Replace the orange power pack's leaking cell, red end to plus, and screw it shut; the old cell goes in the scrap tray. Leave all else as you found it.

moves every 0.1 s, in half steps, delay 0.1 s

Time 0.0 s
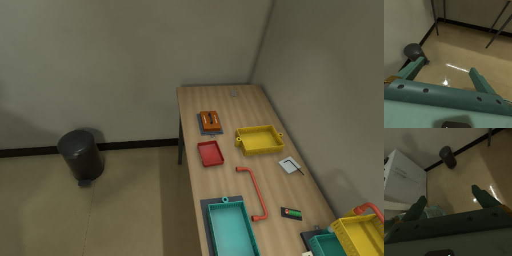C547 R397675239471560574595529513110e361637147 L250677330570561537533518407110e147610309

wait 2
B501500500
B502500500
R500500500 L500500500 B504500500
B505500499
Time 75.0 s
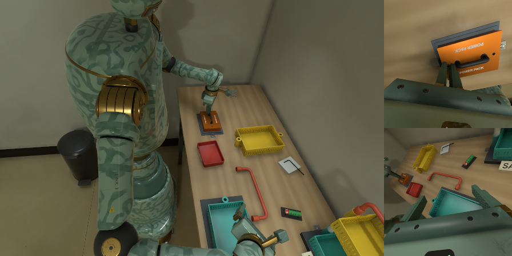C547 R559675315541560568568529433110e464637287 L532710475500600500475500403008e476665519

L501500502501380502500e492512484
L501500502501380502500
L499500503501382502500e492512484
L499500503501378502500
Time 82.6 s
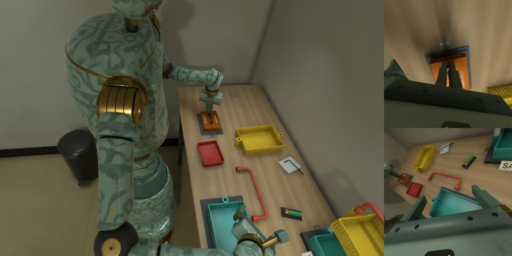C547 R559676315541560568568529433110e464637287 L533709475500600499598500480007e472671511

L497500504502380504500
L497502504502380504500e491514471
L497502504502380504500
L496500502502380504500e497502493
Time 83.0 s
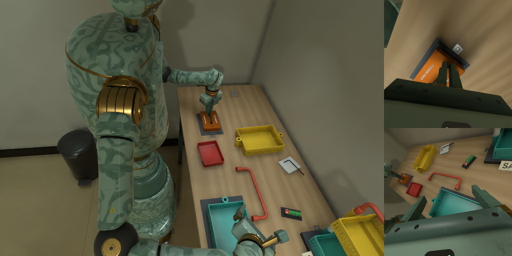C547 R559676315541560568568529433110e464637287 L533709475500600500576500565007e470674505

L496500502499380503500
L498500501499378503500e487514464
L498502501501382502500e485520445
L497502499501380502500
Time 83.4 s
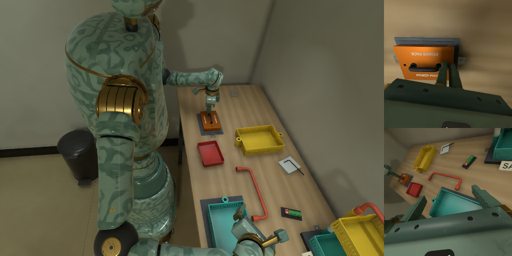C547 R559676315541560568568529433110e464637287 L533709475500600500497500600007e469675501

L497502499499380503500e486516438
L497502499499382503500
L497502499500380504500
L497502499500390504500e493504410
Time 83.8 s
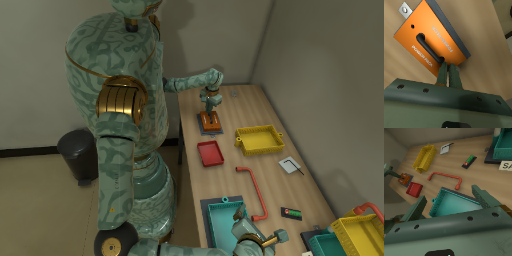C547 R559676315541560568568529433110e464637287 L533709475501600500420501560007e466679487

L497504499501428502500
hold
hold
hold
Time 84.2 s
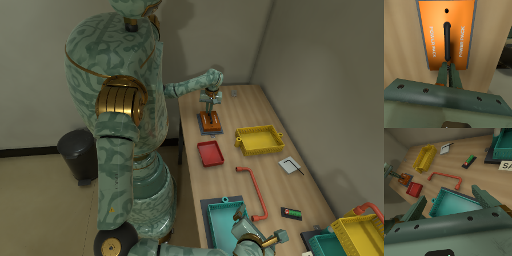C547 R559676315541560568568529433110e464637287 L533709475501600500401501510007e465679476

L497504499498500501510
Le498500487
L497502499
hold
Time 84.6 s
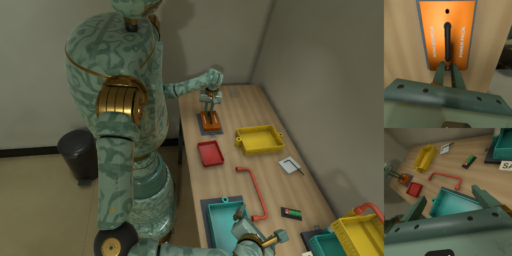C547 R559675315541560568568529433110e464637287 L533709475501600500400501510017e465679474

L498502501500510500500e500500496
L499498503500550500500
L501494506499592498500e504500560
L503492505499610498500e508496591
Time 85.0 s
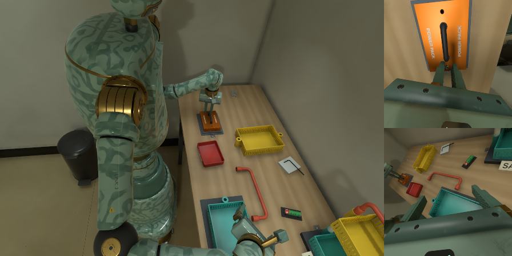C547 R559676315541560568568529433110e464637287 L533709475500600500403500525017e465679474

L502490504499614498500e520484626
L503490501499616498500e533464657
L501492502499616498500e537452639
L497496504497614499500e523464580
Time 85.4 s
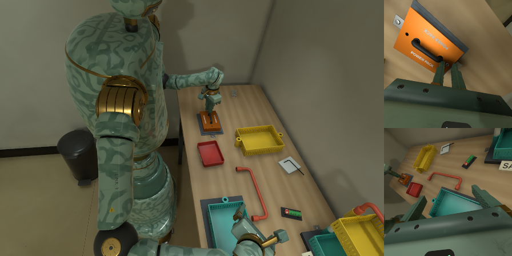C547 R559676315541560568568529433110e464637287 L533708476500600501454499589017e469676500

L498498501497616499500
L499500498497616499500e506492517
L502498499499614498500
L502498499499614498500e505494511
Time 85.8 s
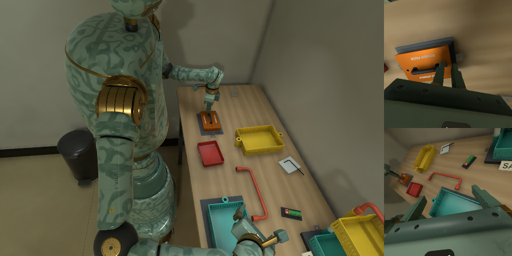C547 R559676315541560568568529433110e464637287 L533707476500600500538500593017e473670511

L500498500499616498500
L498500501499614498500e502494510
L500500500498614496500
L500500500499614498500e502494510
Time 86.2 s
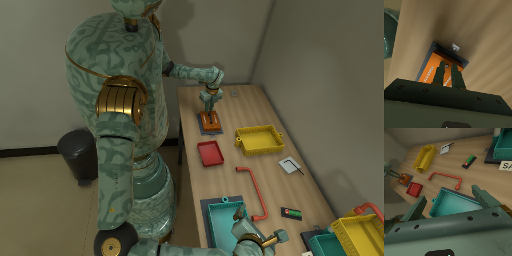C547 R559675315541560568568529433110e464637287 L533707476500600500595500532017e474669514

L500498500501616497500
L500498500499614498500e503494507
L500500500499614498500
L500500500499616498500e502496508
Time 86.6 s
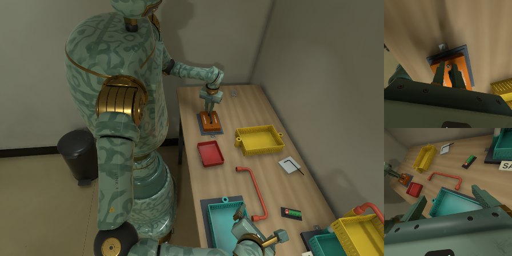C547 R559675315541560568568529433110e464637287 L533707476500600500586500450017e475667516

L500498500499614498500
L500498500499614498500e502496508
L500500500498614496500
L500500500498614496500e502496508
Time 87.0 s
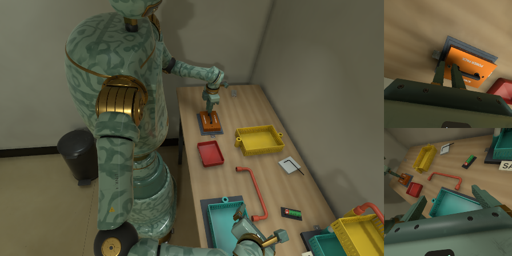C547 R559675315541560568568529433110e464637287 L533707476500600500518500402017e476666518

L500498500501614497500
L498500496499614498500e506496504
L500504496499606498500
L501510497499566498500
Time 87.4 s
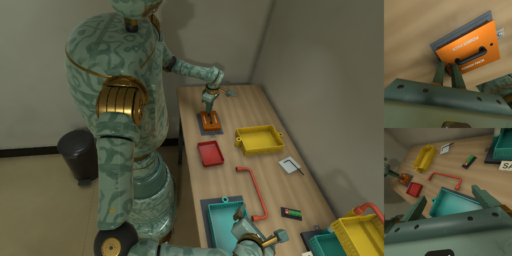C547 R559675315541560568568529433110e464637287 L533707476500600500437500422017e477665519

L500512500500524500500
L497508499500504500500
L498502501500500500483
L500500500
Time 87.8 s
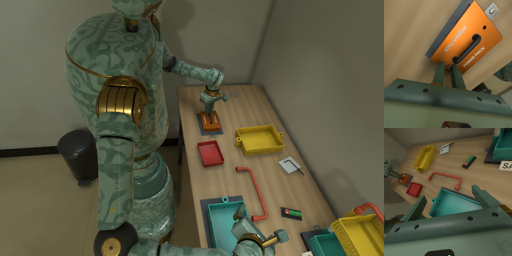C547 R559675315541560568568529433110e464637287 L533709475500600500417500444017e477665519

hold
hold
L501500502500492500500
L500500500500450500500e493506490
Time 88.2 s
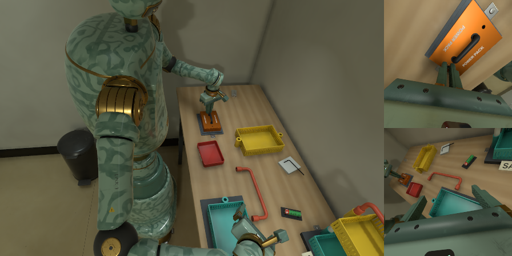C547 R559675315541560568568529433110e464637287 L533709475500600500417500444008e477665519

L500500500501404502500
L498500501501384502500e493512486
L498500501501380502500
L500500500501380502500e492512484
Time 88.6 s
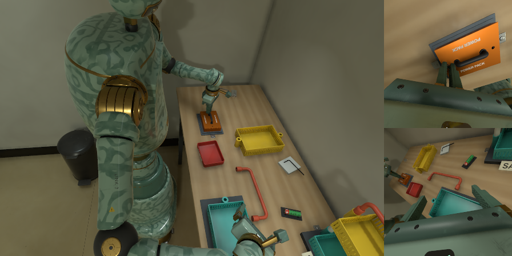C547 R559675315541560568568529433110e464637287 L533709475500600500461500408008e476667517

L500500500501380502500
L500500500501380502500e491510482
L500500500501380502500
L499500503501382502500e491512482
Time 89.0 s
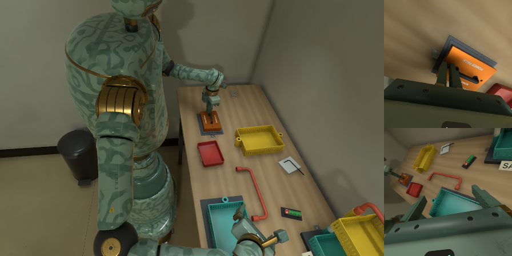C547 R559675315541560568568529433110e464637287 L533709475500600500549500413007e474669514

L501500502499378503500
L499500503499378503500e491512480
L499500503501378502500
L499500503502380504500e491512476
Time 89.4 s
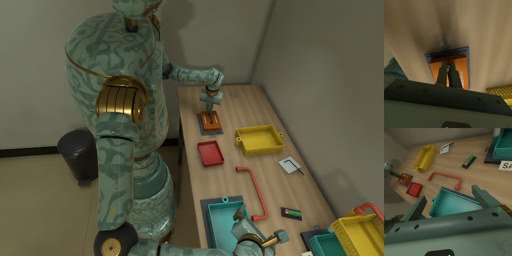C547 R559676315541560568568529433110e464637287 L533709475500600499599500483007e472671510

L498500501502380504500
L496500502502380504500e489514472
L498498501501382502500e497504493
L499498503501380502500
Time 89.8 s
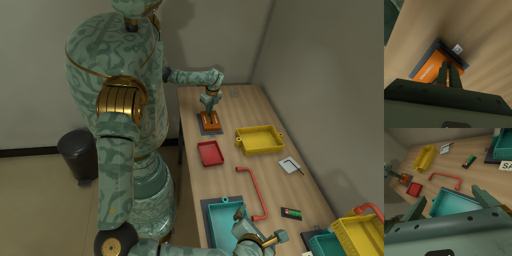C547 R559676315541560568568529433110e464637287 L533709475500600500575500567007e470674505

L499498503499380503500e503496505
L498498501499380503500e503498507
L500498500501380502500
L500498500501380502500e503498505
